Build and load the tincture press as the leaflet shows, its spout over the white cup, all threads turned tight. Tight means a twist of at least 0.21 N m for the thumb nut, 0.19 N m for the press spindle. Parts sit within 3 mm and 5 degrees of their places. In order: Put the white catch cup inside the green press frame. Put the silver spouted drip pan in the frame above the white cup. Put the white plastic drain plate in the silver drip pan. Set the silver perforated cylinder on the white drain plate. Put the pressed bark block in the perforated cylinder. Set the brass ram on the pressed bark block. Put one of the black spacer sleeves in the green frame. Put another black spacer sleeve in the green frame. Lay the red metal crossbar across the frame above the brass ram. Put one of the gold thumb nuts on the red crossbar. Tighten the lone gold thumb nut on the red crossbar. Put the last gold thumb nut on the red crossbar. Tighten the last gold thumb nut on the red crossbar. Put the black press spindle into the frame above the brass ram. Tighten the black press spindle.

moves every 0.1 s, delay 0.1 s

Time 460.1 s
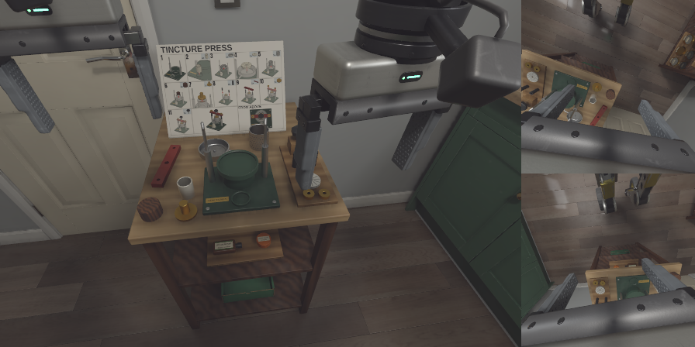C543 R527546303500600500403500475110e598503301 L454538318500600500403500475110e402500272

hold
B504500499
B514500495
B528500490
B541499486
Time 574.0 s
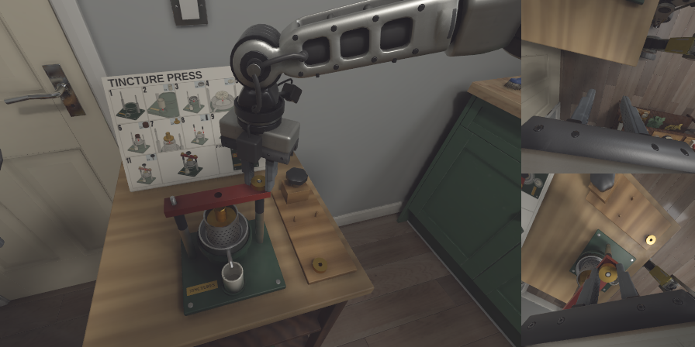C543 R501579332500600500586500449029e569507317 L411576293500600500525500403044e373524232

R500500500500553500500
R500500500500543500500
R500500500500531500510
R500500500500517500508
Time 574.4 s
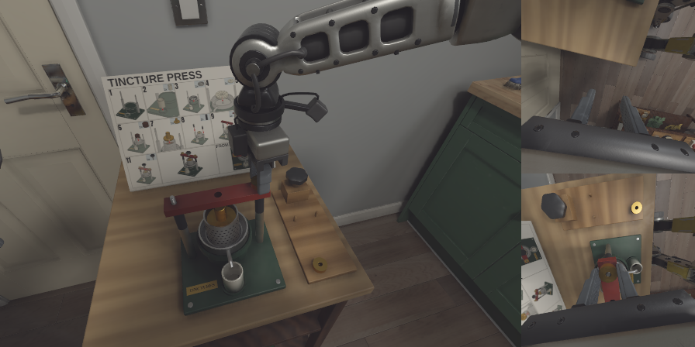C543 R501579332500600500528500404029e568503316 L411576293500600500525500403044e373524232

hold
hold
R500500500500498500500
R500500500500492500500
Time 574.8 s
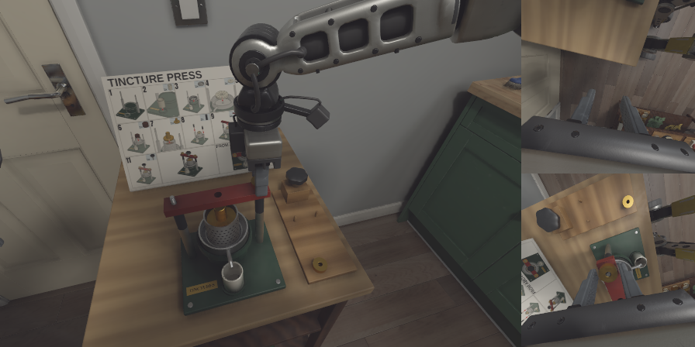C543 R501579332500600500513500401037e568503316 L411576293500600500525500403044e373524232

R500500500500483500500
R500500500500467500500
R500500500500453500500
R500500500500447500500
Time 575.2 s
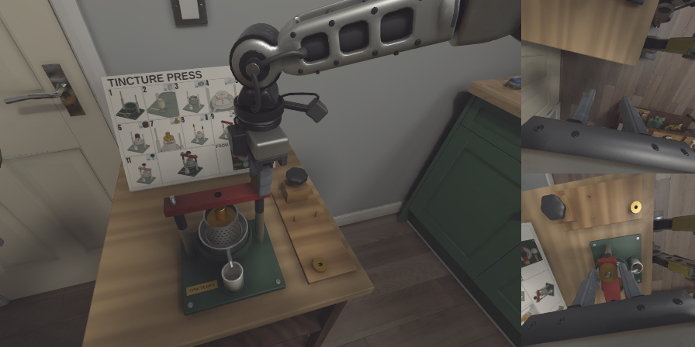C543 R501579332500600500540500408037e568504316 L411576293500600500525500403044e373524232

R500500500500446500500e501506502
R500500500500446500500
R500500500500446500500
R501500500500446500500
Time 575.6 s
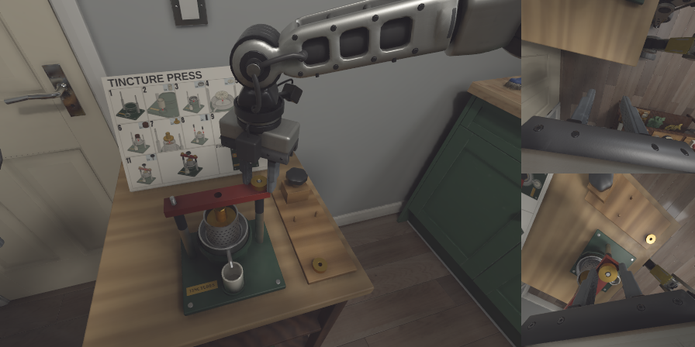C543 R501579332500600500594500466037e570508317 L411576293500600500525500403044e373524232

R500500500500446500500
R500500500500446500500e500504501
R500501500500446500500
R500500500500446500500
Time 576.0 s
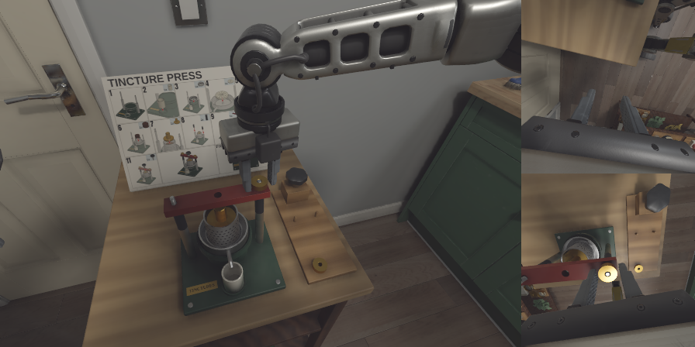C543 R501579332500600500590500545037e570511318 L411576293500600500525500403044e373524232

R500500500500446500500
R500500500500446500500
R500500501500446500500e499504501
R500500500500446500500
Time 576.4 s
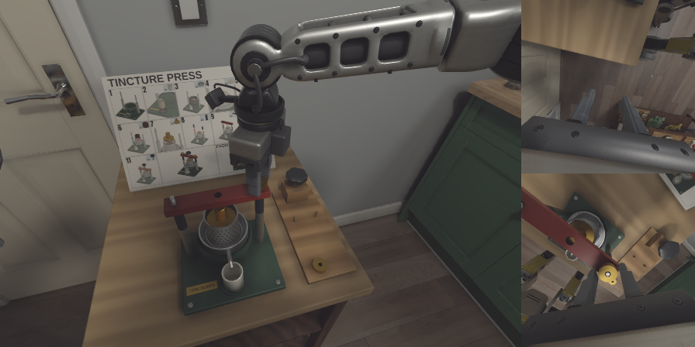C543 R501579332500600500529500596037e571514318 L411576293500600500525500403044e373524232

R500500500500446500500
R500500500500446500500
R500500500500446500500e501501500
R500500500500446500500
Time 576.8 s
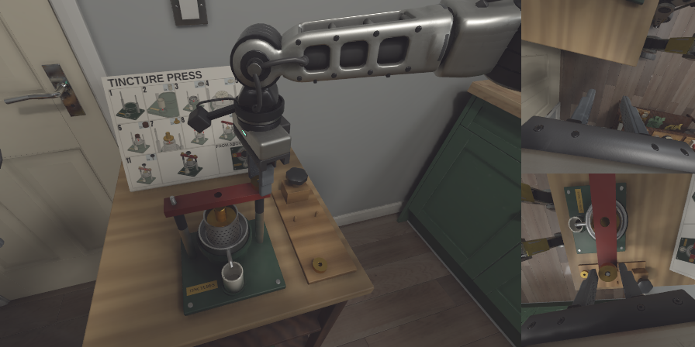C543 R501579332500600500450500587037e571516318 L411576293500600500525500403044e373524232

R500500500500446500500
R500500500500446500500
R500500500500446500500
R500500500500446500500
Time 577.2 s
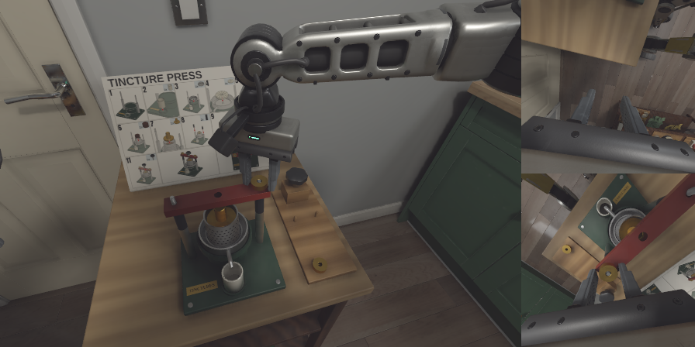C543 R501579332500600500403500523037e572517319 L411576293500600500525500403044e373524232

R500500500500447500500e500500500
R500500500500457500500
R500500500500469500500
R500501500500483499500
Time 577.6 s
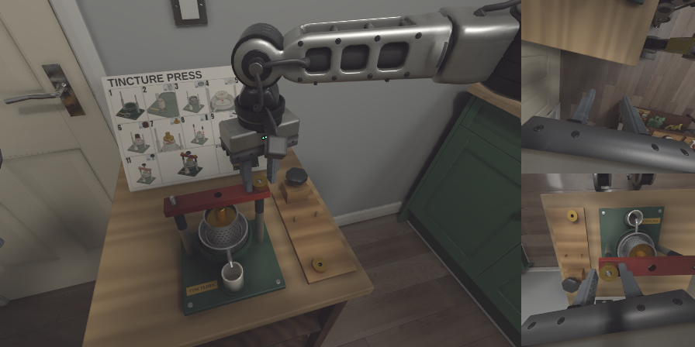C543 R501579332500600500413500451037e572518319 L411576293500600500525500403044e373524232

hold
hold
R500499500500501500481
hold
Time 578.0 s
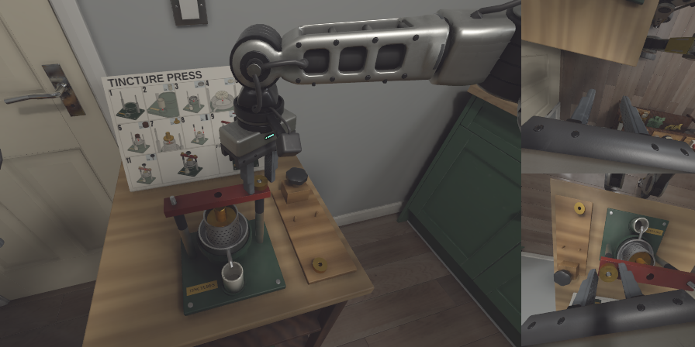C543 R501579332500600500421500438037e571518319 L411576293500600500525500403044e373524232

R501500501500500500500
hold
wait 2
R500500500500508500500
R500500500500518500500
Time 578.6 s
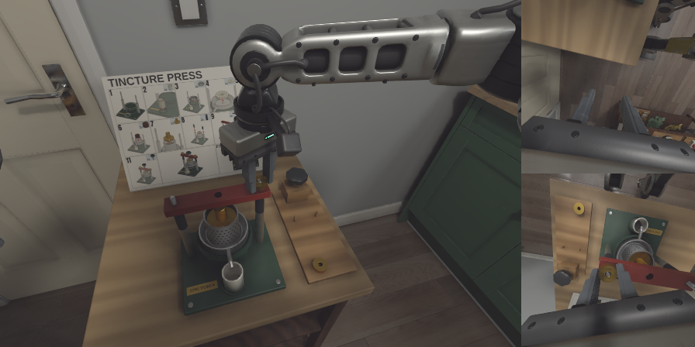C543 R501579332500600500421500438029e571518319 L411576293500600500525500403044e373524232

R501500500500533500500
R501500500500545500500
R501500500500551500500
R501500500500552500500e500494499
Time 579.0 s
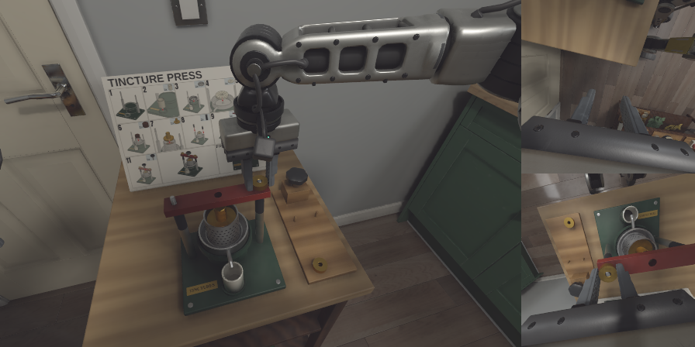C543 R501579332500600500402500480028e572518319 L411576293500600500525500403044e373524232

R500500500500552500500
R500500500500552500500
R500500500500552500500
R501500500500552500500
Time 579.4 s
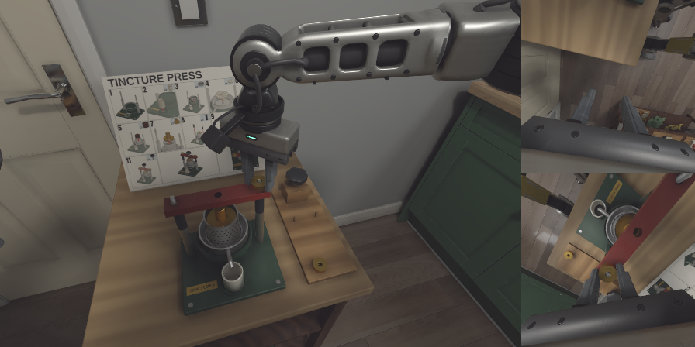C543 R501579332500600500416500555028e571516319 L411576293500600500525500403044e373524232

R501500500500553500500e499493499
R500500500500553500500
R500500501500552499500
R500500501500552499500
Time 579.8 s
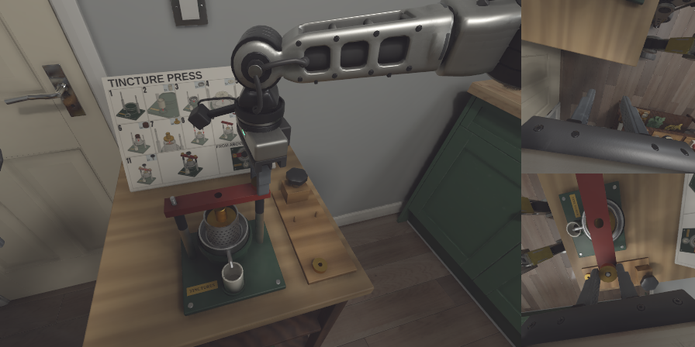C543 R501579332500600500480500598028e571515318 L411576293500600500525500403044e373524232

R500500501500552500500
R500500501501552500500e500492498
R500500501500552500500
R500500501500552500500
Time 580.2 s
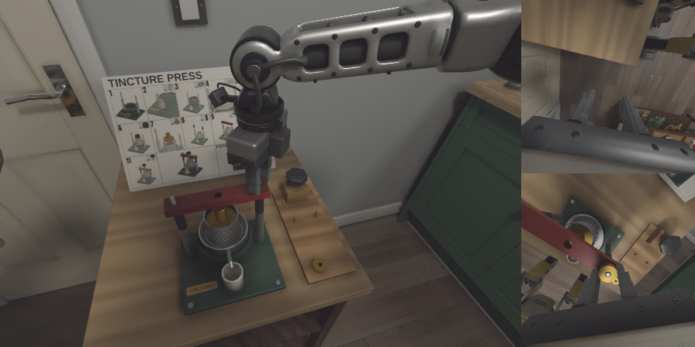C543 R501579332500600500555500584028e570512318 L411576293500600500525500403044e373524232

R500500501500553500500
R500500501501553500500
R500500501501552500500e498491498
R501500501500550500500
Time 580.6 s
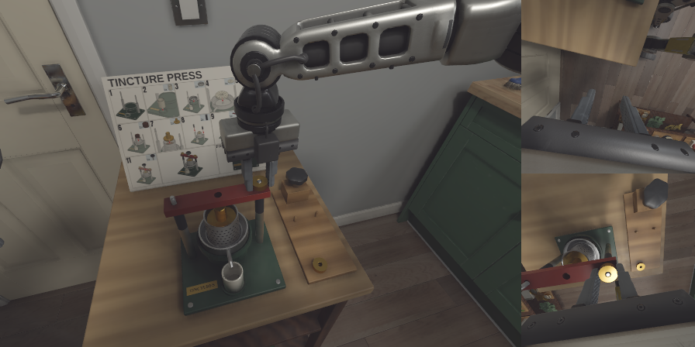C543 R501579332500600500598500520028e570510318 L411576293500600500525500403044e373524232

R501500501500538500500
R501500501500525500500
R500500501500520499500
R501500501500519499500
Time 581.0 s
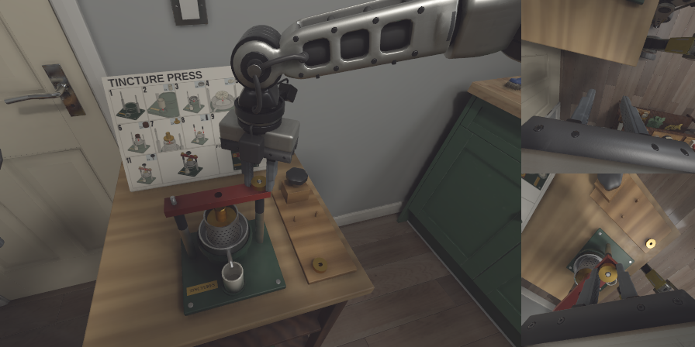C543 R501579332499600500593500463028e570508317 L411576293500600500525500403044e373524232

R501500501500519500500
R501500501500519500500
R500500500500519500500
R500500499500520500500
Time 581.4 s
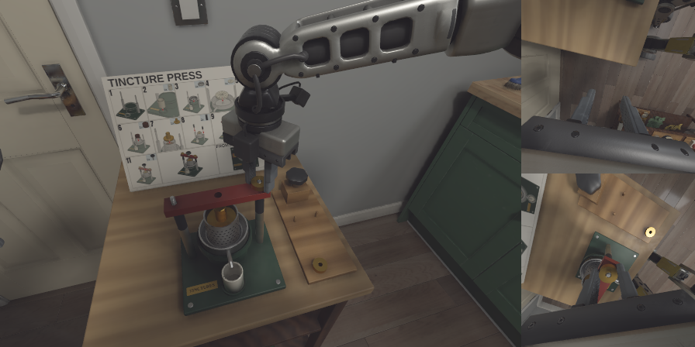C543 R501579332500600500580500439029e569507317 L411576293500600500525500403044e373524232

R500500499500520500500
R500500500500519500500
R500500500500518500500e496495499
R500500500500517500500
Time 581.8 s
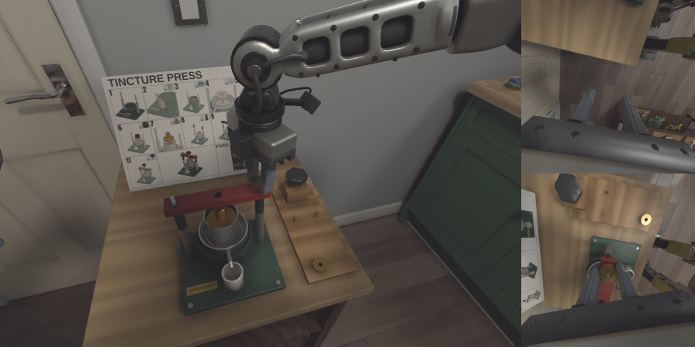C543 R501579332500600500559500419029e569506316 L411576293500600500525500403044e373524232

R500500500500512500500
hold
hold
R500500500500501500510
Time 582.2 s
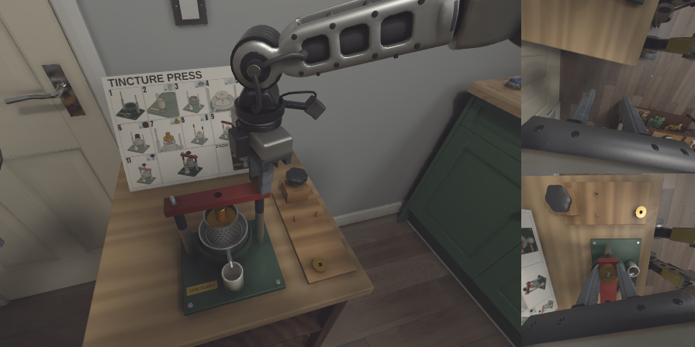C543 R501579332500600500545500411029e569505316 L411576293500600500525500403044e373524232

R500500500500501500509
hold
hold
hold
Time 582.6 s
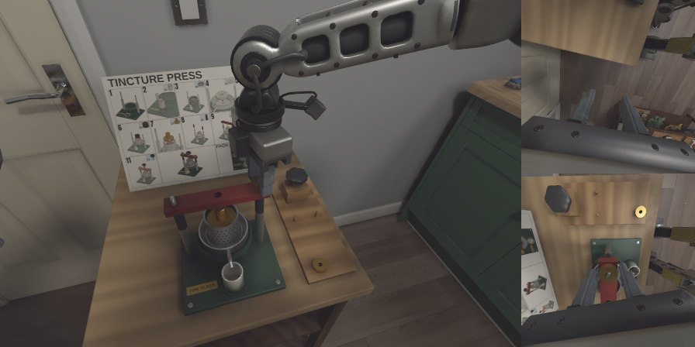C543 R501579332500600500544500410038e569505316 L411576293500600500525500403044e373524232

hold
R500490500500499500500
R502481500500496500500
R512481503500485500500
R524488505500474500500
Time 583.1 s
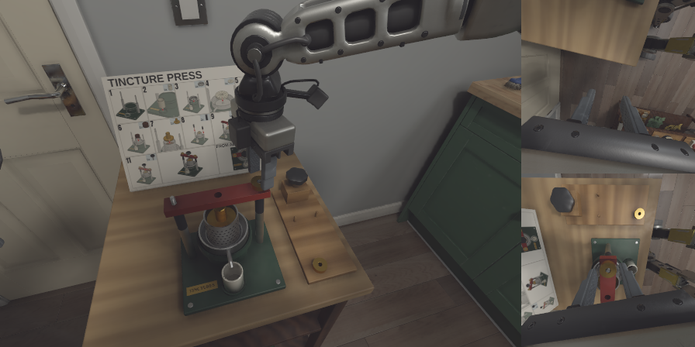C543 R502574332500600500549500413038e570503315 L411576293500600500525500403044e373524232

R538498506500469500500
R546507504500468500503
R544513493500467500500
R536515481500465499500e536510484
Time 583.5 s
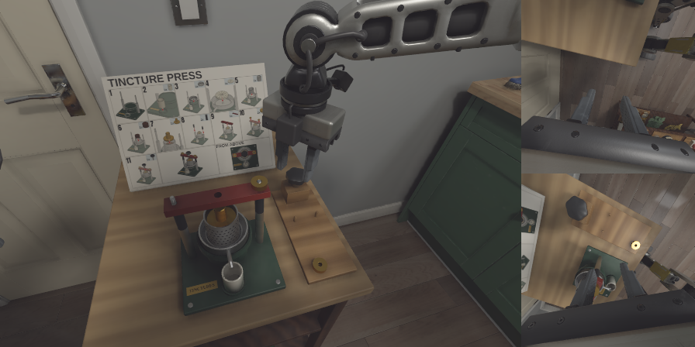C543 R519574334499600500583501444041e584506311 L411576293500600500525500403044e373524232

R527518471500464499500e527509486
R519521467500464499500
R513530470500464500500
R509538477500464500500
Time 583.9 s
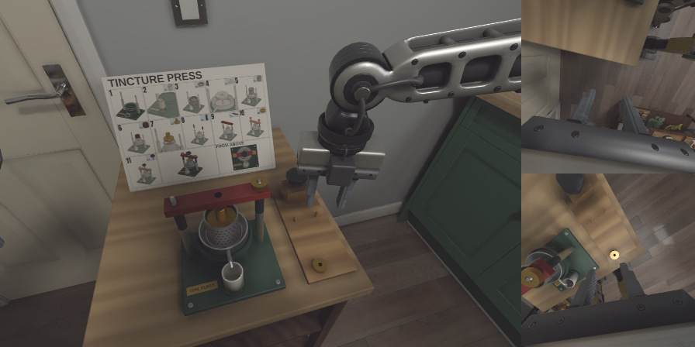C543 R529583321500600501600500495041e597511305 L411576293500600500525500403044e373524232

R505546485499465500500
R503551492499468500500e494518508
R501551496500469500500
R500546499501471500500
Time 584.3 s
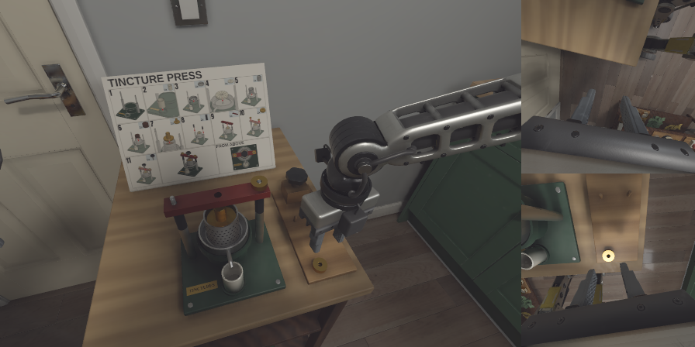C543 R532604315500600500589500545041e598520306 L411576293500600500525500403044e373524232

R500535500500478500500
R500523500500485500500e498517503
R500511500500492500500e502514500
Re503506499
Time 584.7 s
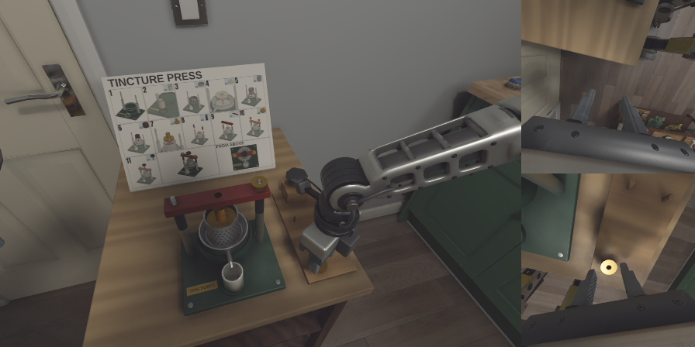C543 R531618315500600500572500570041e595528310 L411576293500600500525500403044e373524232

R500500501
hold
R500500500
R500502500
R501504500
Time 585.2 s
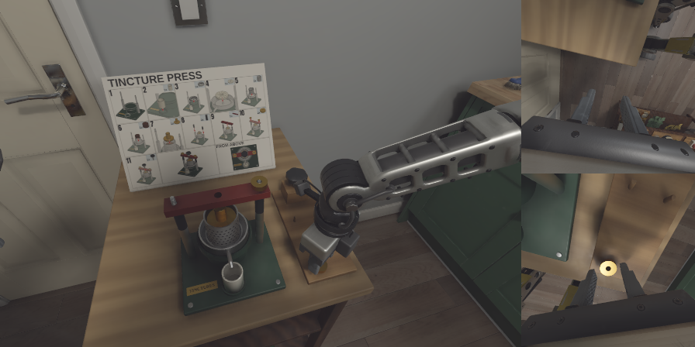C543 R532618315500600500571500570041e595529309 L411576293500600500525500403044e373524232

R501506500
R500506500
R500506500
R500506500
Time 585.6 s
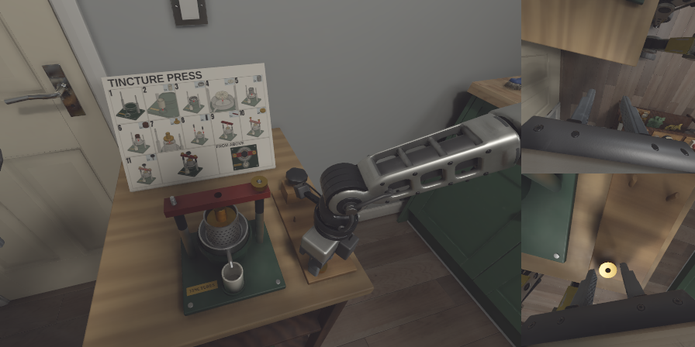C543 R532620315500600500571500570041e595531310 L411576293500600500525500403044e373524232

R500505500
R500505500
hold
hold
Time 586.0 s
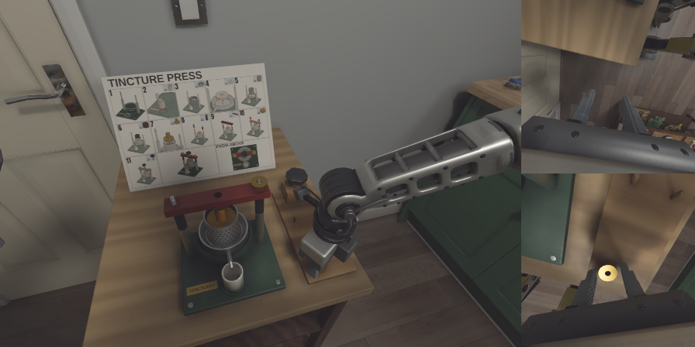C543 R532623315500600500571500570041e594532310 L411576293500600500525500403044e373524232

R500500500500500501480
hold
R500500500
hold
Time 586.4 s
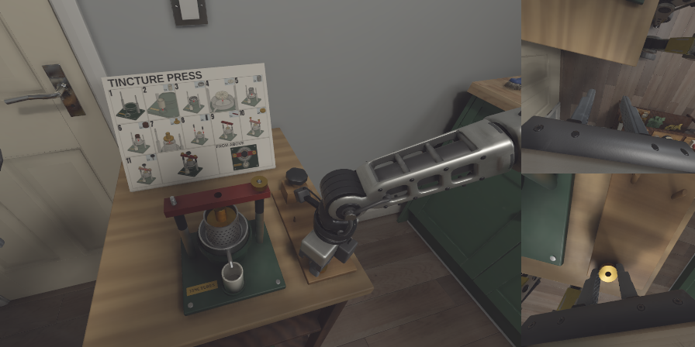C543 R532623315500600500571501570028e594532310 L411576293500600500525500403044e373524232

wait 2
R500491500500500500490
R500480500500499500500
R500470500500493500500e504482496
R500463500500485499500
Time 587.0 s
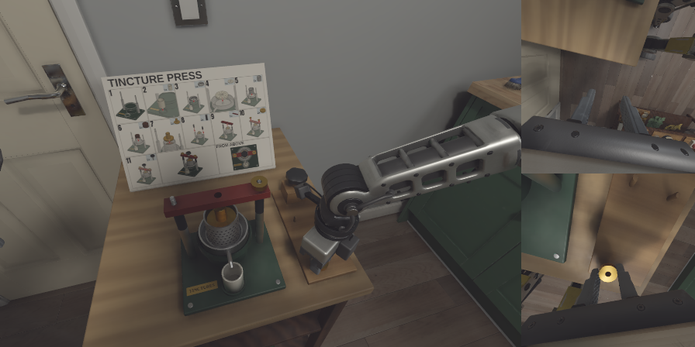C543 R532619315499600500571501570028e596530309 L411576293500600500525500403044e373524232

R500456500500476499500
R500451500500469500500
R497450500500466500500
R494453501500465500500
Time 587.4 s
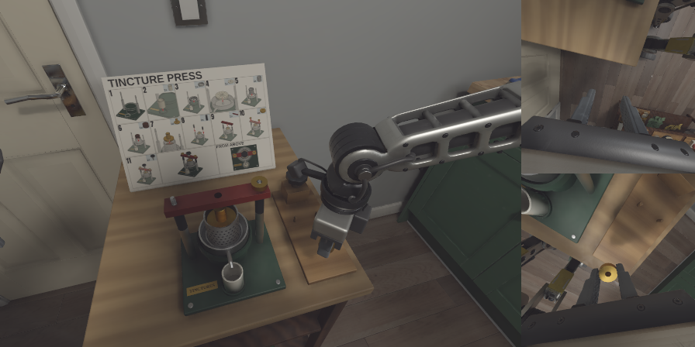C543 R532603315500600500549500587028e599521306 L411576293500600500525500403044e373524232

R487458502500465500500e491480501
R479464502499465500500e483479507
R470470503499465499500
R463476504500465500500
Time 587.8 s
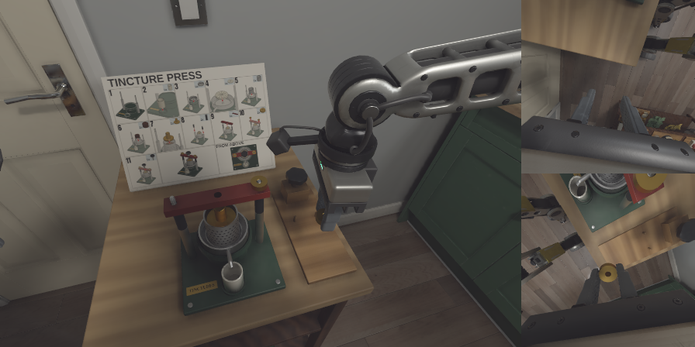C543 R526581316500600500492500600028e596512306 L411576293500600500525500403044e373524232

R456482505500465500500
R452486505500465500500
R450488505500465500500
R449489505500466501500e451495511
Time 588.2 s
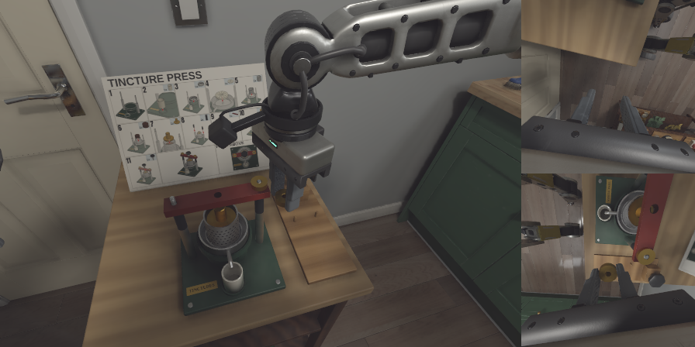C543 R508572318501600500443501582028e578507314 L411576293500600500525500403044e373524232

R449489505500466501500
R449489505500466501500
R449491505500468500500
R451494505500469500500
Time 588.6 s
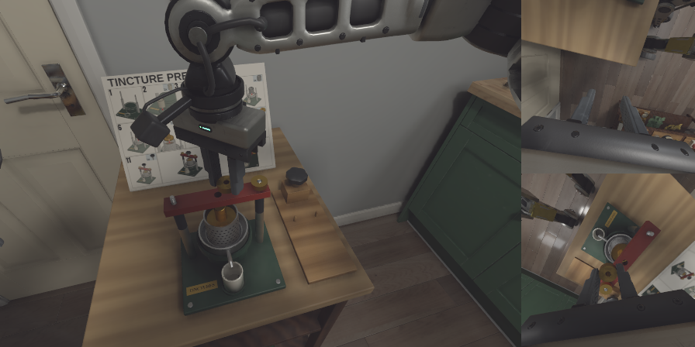C543 R485567320501600499410501543028e557506318 L411576293500600500525500403044e373524232

R457500505501468501500
R466507504501467501500
R480513503500471501500
R492515501500478500500
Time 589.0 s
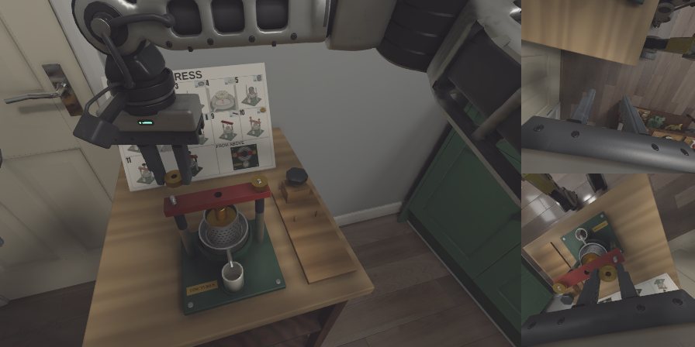C543 R467567322501600500400501496028e538510318 L411576293500600500525500403044e373524232

R498510501501488500500
hold
hold
hold
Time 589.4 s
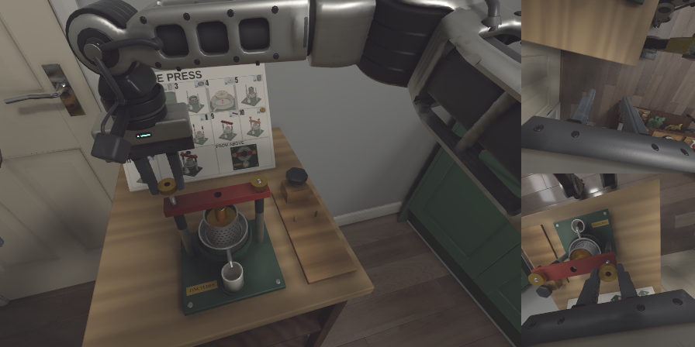C543 R464571323501600501403501475028e536513318 L411576293500600500525500403044e373524232

hold
R501502500
R501504500
R500505500
R500505500
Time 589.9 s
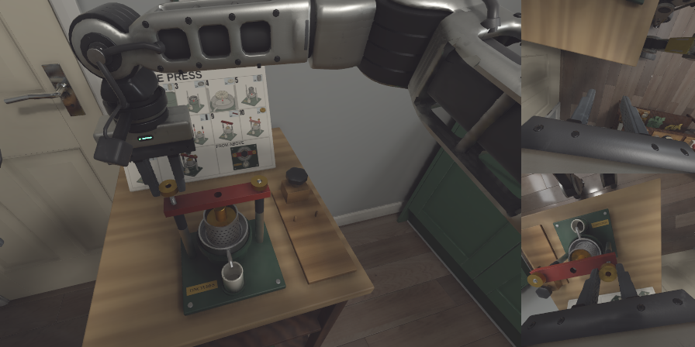C543 R464572323501600501403501475028e536513318 L411576293500600500525500403044e373524232

R500505500
R501505500
R500505500
R500505500
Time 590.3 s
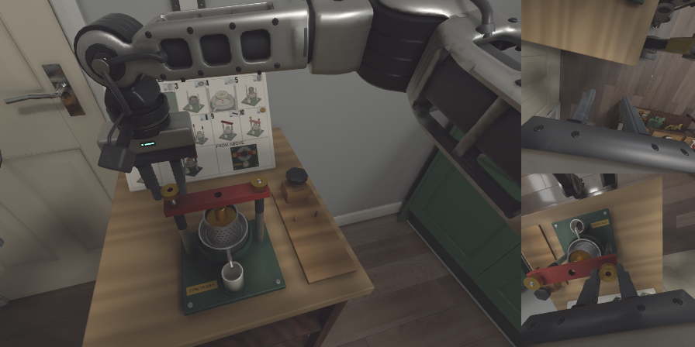C543 R465575323501600501403501475028e536514318 L411576293500600500525500403044e373524232

R500504500
R500505500
R500505500
R500505500
